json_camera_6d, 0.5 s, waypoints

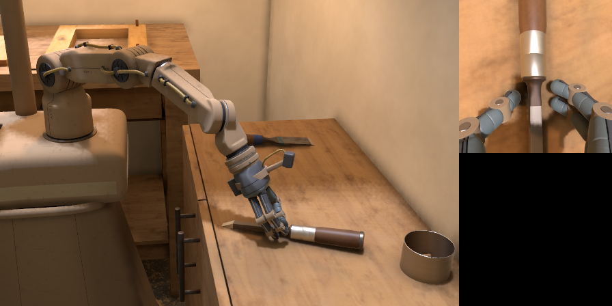R 92 132 1016, 50 86 8, -27 24 -93, 28, tips 0 -21 122, 10 21 123, -10 21 123. Camera 570, 2 -90 -43
{"arm": {"position": [0.092, 0.132, 1.016], "rotation": [0.824, -0.444, -0.353, -0.269, 0.242, -0.932], "gripper": 0.028, "thumb": [0.000, -0.021, 0.122], "index": [0.010, 0.021, 0.123], "middle": [-0.010, 0.021, 0.123]}}

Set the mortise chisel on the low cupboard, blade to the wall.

{"arm": {"position": [0.094, 0.136, 1.016], "rotation": [0.823, -0.446, -0.353, -0.269, 0.242, -0.932], "gripper": 0.025, "thumb": [0.000, -0.020, 0.122], "index": [0.010, 0.020, 0.123], "middle": [-0.010, 0.019, 0.124]}}
